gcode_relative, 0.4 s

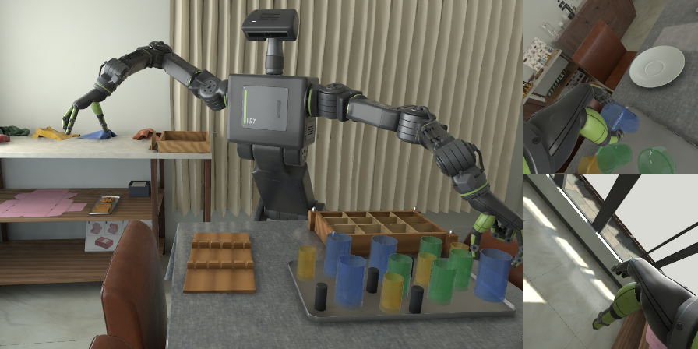R 356 -523 1008, 0 0 -100, 78 -63 0, 96, tips 15 -12 123, 21 106 124, 4 106 125, -13 107 122, -28 104 102. L 498 682 864, 0 -1 -100, 1 -100 1, 52, tips 15 -12 124, 24 -80 125, 6 -79 125, -9 -40 61, -21 -40 55. Base. Camera 1437 520 1219, -91 -35 -24, -37 93 4

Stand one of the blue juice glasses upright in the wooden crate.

T2 G91 G1 X-21.1 Y-10.1 Z67.0 A0.0 B0.0 C1.7 S37.4
T2 M100 (ring) 0.1 0.1 -2.7
T2 M100 (little) -0.5 0.4 -1.1
